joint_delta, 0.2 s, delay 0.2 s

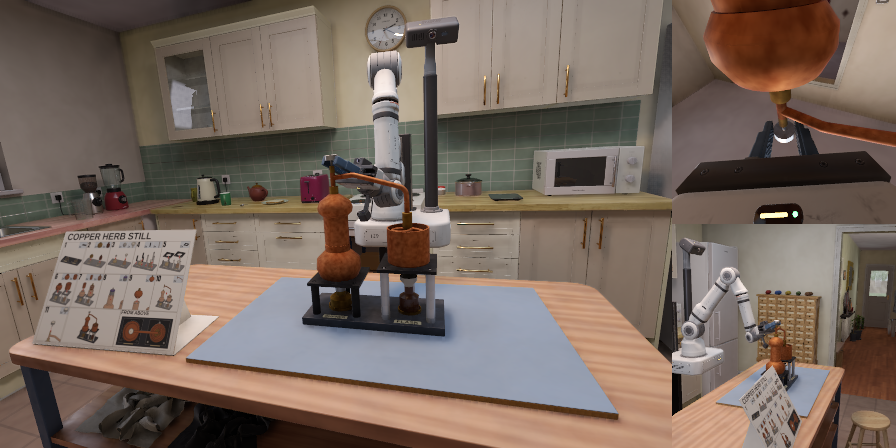R joints -8 31 133 -146 103 170, 607 -44 382, 78 -43 44, 49 87 -1, 30. Torso joints 583. Base. Camera 1360 196 402, -93 -30 -20, -29 95 -7

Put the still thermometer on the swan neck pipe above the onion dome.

R500512499502508506494
